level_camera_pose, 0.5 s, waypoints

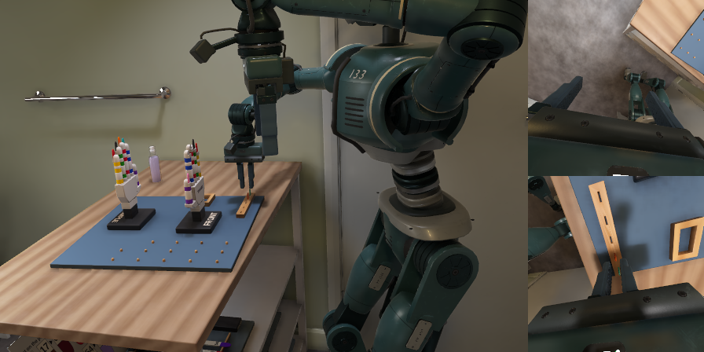R -84 482 1376, -1 100 0, -98 -1 17, 16. L -9 179 721, 0 100 0, -9 0 100, 110. Base. Camera 552, -2 32 95, 100 7 0
R479620594499600500402499517016 L498545430500600500491500600110 B500500500

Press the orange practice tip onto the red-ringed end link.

R479624593499600500402499517016
